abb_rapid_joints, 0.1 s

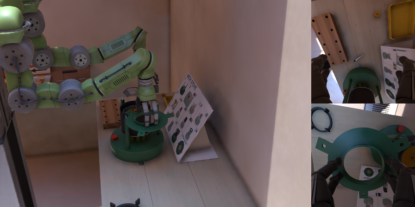R joints -3 -2 74 46 109 160 12, 535 -173 271, 1 -1 -100, -17 99 -1, 97, tips 19 -56 148, 18 56 148, -18 55 148, -18 -56 148. L joints 8 6 63 40 125 141 -76, 566 269 223, 0 0 -100, 98 -22 0, 126, tips 18 86 139, 18 -86 139, -18 -87 139, -18 86 139. Torso joints 815. Base. Camera 373 -1441 1034, 14 87 -48, 99 -17 -2
T_ROB_R: MoveAbsJ [-3.3,-2.5,74.3,45.8,108.8,160.3,12.4], vmax, fine, tool0;
T_ROB_R: g_MoveTo 96.7;
T_ROB_R: Set_thumb [19.3,-56.5,147.7];
T_ROB_R: Set_index [18.4,56.2,147.7];
T_ROB_R: Set_middle [-18.4,55.3,147.8];
T_ROB_R: Set_ring [-18.4,-55.7,147.6];
T_ROB_L: MoveAbsJ [8.4,6.2,63.0,40.3,125.2,140.8,-75.7], vmax, fine, tool0;
T_ROB_L: g_MoveTo 126.1;
T_ROB_L: Set_thumb [18.3,86.4,139.2];
T_ROB_L: Set_index [18.4,-86.3,139.1];
T_ROB_L: Set_middle [-18.4,-86.5,139.1];
T_ROB_L: Set_ring [-18.4,86.4,139.0];
Set_torso [814.8];
Set_base [0.0,0.0,0.0];

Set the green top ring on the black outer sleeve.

T_ROB_R: MoveAbsJ [-10.4,-2.9,75.3,46.1,105.1,164.2,18.8], vmax, fine, tool0;
T_ROB_R: g_MoveTo 82.1;
T_ROB_R: Set_thumb [18.6,-30.0,147.2];
T_ROB_R: Set_index [18.4,15.6,145.0];
T_ROB_R: Set_middle [-18.4,15.9,145.0];
T_ROB_R: Set_ring [-18.4,-15.0,144.1];
T_ROB_L: MoveAbsJ [8.4,6.1,63.0,40.4,125.3,140.8,-75.7], vmax, fine, tool0;
T_ROB_L: Set_thumb [18.3,86.5,139.0];
T_ROB_L: Set_index [18.4,-87.0,138.9];
T_ROB_L: Set_middle [-18.4,-87.1,138.9];
T_ROB_L: Set_ring [-18.4,86.3,139.1];
